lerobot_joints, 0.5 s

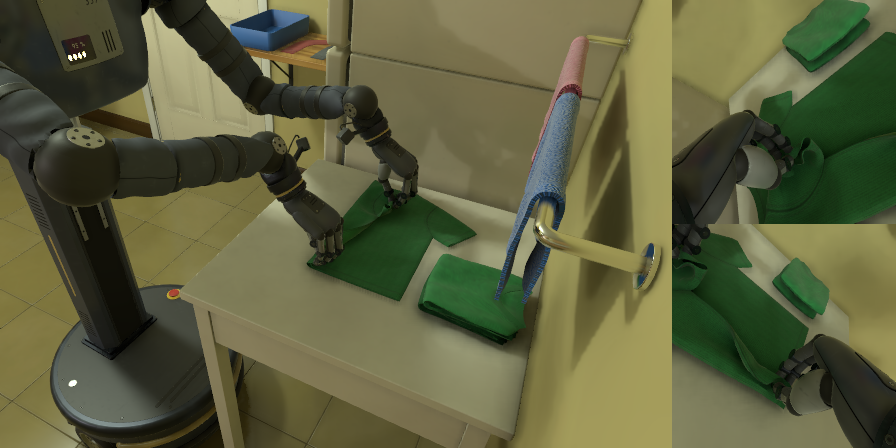R joints 71 6 -103 82 -146 69 -89, 547 72 828, 0 0 -100, 100 6 0, 1, tips 16 42 122, 21 58 125, 4 58 124, -12 55 122, -27 57 109. L joints 23 25 -14 90 22 -71 13, 604 290 839, -1 0 -100, -100 0 1, 0, tips 16 -46 121, 23 -58 125, 5 -56 124, -12 -53 122, -27 -55 109. Torso joints 733. Base. Camera 874 -523 1422, -36 71 -61, 88 47 4
{"right_j1.pos": 70.7, "right_j2.pos": 5.6, "right_j3.pos": -103.3, "right_j4.pos": 81.9, "right_j5.pos": -146.4, "right_j6.pos": 69.2, "right_j7.pos": -89.4, "right_grip.pos": 1, "right_thumb_x.pos": 15.9, "right_thumb_y.pos": 41.9, "right_thumb_z.pos": 122.2, "right_index_x.pos": 20.8, "right_index_y.pos": 58.0, "right_index_z.pos": 124.9, "right_middle_x.pos": 4.0, "right_middle_y.pos": 58.3, "right_middle_z.pos": 124.4, "right_ring_x.pos": -12.3, "right_ring_y.pos": 54.8, "right_ring_z.pos": 121.8, "right_little_x.pos": -27.2, "right_little_y.pos": 56.7, "right_little_z.pos": 109.4, "left_j1.pos": 22.6, "left_j2.pos": 25.4, "left_j3.pos": -13.5, "left_j4.pos": 90.2, "left_j5.pos": 21.6, "left_j6.pos": -70.6, "left_j7.pos": 13.0, "left_grip.pos": 0, "left_thumb_x.pos": 16.3, "left_thumb_y.pos": -46.1, "left_thumb_z.pos": 121.2, "left_index_x.pos": 23.2, "left_index_y.pos": -58.2, "left_index_z.pos": 125.0, "left_middle_x.pos": 4.6, "left_middle_y.pos": -56.1, "left_middle_z.pos": 123.8, "left_ring_x.pos": -12.2, "left_ring_y.pos": -53.2, "left_ring_z.pos": 121.6, "left_little_x.pos": -27.2, "left_little_y.pos": -55.1, "left_little_z.pos": 109.4, "t1.pos": 733.3, "forward.pos": 0.0, "left.pos": 0.0, "turn_left.pos": 0.0}

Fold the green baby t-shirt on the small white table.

{"right_j1.pos": 70.4, "right_j2.pos": 5.2, "right_j3.pos": -103.4, "right_j4.pos": 80.4, "right_j5.pos": -146.5, "right_j6.pos": 68.5, "right_j7.pos": -89.5, "right_grip.pos": 0, "right_thumb_x.pos": 16.8, "right_thumb_y.pos": 51.8, "right_thumb_z.pos": 118.0, "right_index_x.pos": 20.4, "right_index_y.pos": 50.7, "right_index_z.pos": 122.5, "right_middle_x.pos": 4.2, "right_middle_y.pos": 55.8, "right_middle_z.pos": 123.3, "right_ring_x.pos": -12.3, "right_ring_y.pos": 55.2, "right_ring_z.pos": 121.8, "right_little_x.pos": -27.1, "right_little_y.pos": 56.7, "right_little_z.pos": 109.4, "left_j1.pos": 22.5, "left_j2.pos": 24.9, "left_j3.pos": -13.7, "left_j4.pos": 88.6, "left_j5.pos": 20.9, "left_j6.pos": -69.2, "left_j7.pos": 13.2, "left_grip.pos": 0, "left_thumb_x.pos": 19.0, "left_thumb_y.pos": -68.6, "left_thumb_z.pos": 109.2, "left_index_x.pos": 20.1, "left_index_y.pos": -40.8, "left_index_z.pos": 117.9, "left_middle_x.pos": 4.5, "left_middle_y.pos": -50.0, "left_middle_z.pos": 121.0, "left_ring_x.pos": -12.2, "left_ring_y.pos": -53.1, "left_ring_z.pos": 121.7, "left_little_x.pos": -27.5, "left_little_y.pos": -55.8, "left_little_z.pos": 109.4, "t1.pos": 733.3, "forward.pos": 0.0, "left.pos": 0.0, "turn_left.pos": 0.0}
